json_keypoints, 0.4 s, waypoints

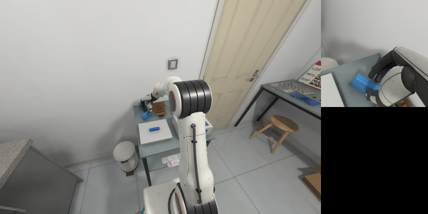R 706 69 80, -1 0 -100, 84 54 0, 30, tips 21 41 177, 34 92 178, 8 92 178, -14 57 94, -30 56 85. Base. Camera 24 135 709, 73 -20 -65, -26 -97 0
{"arm": {"points": [706.9, 68.1, 199.7, 685.0, 55.3, 79.8, 726.8, 82.1, 79.6], "thumb": [21.2, 41.1, 176.8], "index": [34.0, 92.4, 178.3], "middle": [8.5, 91.7, 178.1], "ring": [-14.1, 57.0, 94.1], "little": [-30.1, 55.7, 84.6]}, "base": [0.0, 0.0, 0.000]}

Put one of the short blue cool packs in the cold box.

{"arm": {"points": [705.4, 68.1, 192.8, 691.5, 60.3, 72.8, 718.9, 77.5, 72.8], "thumb": [21.2, 50.4, 176.8], "index": [34.0, 82.1, 178.3], "middle": [8.5, 83.1, 178.1], "ring": [-14.2, 57.1, 94.2], "little": [-30.6, 55.6, 84.3]}, "base": [-0.1, 0.0, 0.000]}
